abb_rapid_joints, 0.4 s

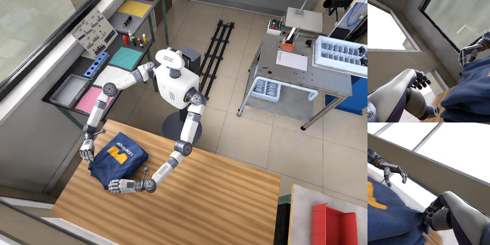R joints 88 22 -120 42 53 40 54, 815 -97 112, 52 61 -59, 39 45 81, 0, tips 15 39 125, 22 52 126, 4 50 125, -13 47 122, -27 49 110. L joints 63 20 -28 39 119 -49 -81, 816 163 130, 52 -61 -60, -39 46 -80, 58, tips 15 -10 124, 21 -83 125, 4 -83 125, -13 -83 121, -28 -86 109. Torso joints 574. Base. Camera 703 627 1333, -36 -31 -88, -64 77 -1
T_ROB_R: MoveAbsJ [88.2,22.4,-120.2,42.3,52.6,39.6,53.9], vmax, fine, tool0;
T_ROB_R: g_MoveTo 0.0;
T_ROB_R: Set_thumb [15.4,38.6,125.3];
T_ROB_R: Set_index [21.9,52.1,126.2];
T_ROB_R: Set_middle [4.3,49.6,125.1];
T_ROB_R: Set_ring [-12.7,46.8,121.7];
T_ROB_R: Set_little [-27.1,48.9,109.6];
T_ROB_L: MoveAbsJ [63.0,19.9,-28.0,38.8,118.6,-49.3,-81.4], vmax, fine, tool0;
T_ROB_L: g_MoveTo 57.6;
T_ROB_L: Set_thumb [15.0,-10.5,124.4];
T_ROB_L: Set_index [21.2,-83.1,124.9];
T_ROB_L: Set_middle [3.6,-83.0,125.2];
T_ROB_L: Set_ring [-12.7,-83.3,121.2];
T_ROB_L: Set_little [-27.5,-86.1,109.5];
Set_torso [574.1];
Set_base [0.0,0.0,0.0];

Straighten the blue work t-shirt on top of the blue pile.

T_ROB_R: MoveAbsJ [88.1,22.3,-120.2,42.2,52.6,39.7,54.0], vmax, fine, tool0;
T_ROB_R: Set_thumb [16.5,54.2,120.2];
T_ROB_R: Set_index [20.5,42.5,123.2];
T_ROB_R: Set_middle [4.5,46.9,123.9];
T_ROB_L: MoveAbsJ [64.0,17.8,-26.4,33.6,119.6,-51.4,-86.0], vmax, fine, tool0;
T_ROB_L: g_MoveTo 58.0;
T_ROB_L: Set_thumb [15.1,-10.8,124.4];
T_ROB_L: Set_index [21.2,-82.6,124.9];
T_ROB_L: Set_middle [3.7,-82.4,125.2];
T_ROB_L: Set_ring [-12.7,-82.9,121.3];
T_ROB_L: Set_little [-27.3,-85.6,109.5];
Set_base [0.0,-0.1,0.0];
